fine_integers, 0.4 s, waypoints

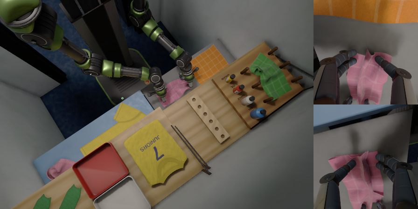R 405 92 2, 0 -1 -100, -99 12 0, 46, tips 0 -32 146, 12 31 147, -12 31 147. L 425 286 1, 0 -1 -100, 100 -5 0, 42, tips 0 30 145, 12 -29 147, -12 -28 147. Base. Camera 664 -109 1376, -16 10 -98, 57 82 0
40515,9162,190,20813,-23444,50,4589,0,-3188,14586,1151,3087,14675,-1152,3136,14690,42489,28649,83,22701,21638,-29,4163,0,3007,14541,1151,-2891,14654,-1152,-2841,14677,0,0,0

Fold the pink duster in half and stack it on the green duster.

40268,8747,2000,20814,-23445,48,4688,0,-3218,14590,1151,3108,14668,-1151,3154,14688,42513,28624,711,22703,21640,-32,4206,0,3034,14531,1152,-2934,14662,-1151,-2895,14655,4,11,1
